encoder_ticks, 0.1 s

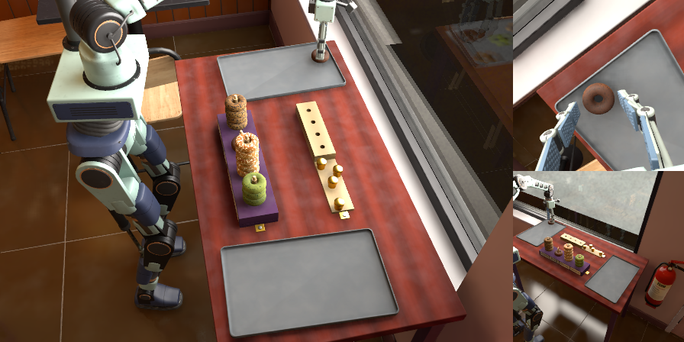R joints -36 72 -22 46 23 66 29, 631 312 53, -1 0 -100, -19 -98 0, 70. Torso joints 436. Base. Camera 383 -1104 1113, 1 64 -76, 100 -3 -1
1640,2868,1794,2571,2315,2795,2383,70,436,0,0,2048

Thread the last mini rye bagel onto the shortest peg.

1643,2889,1798,2565,2316,2779,2384,70,436,0,0,2048
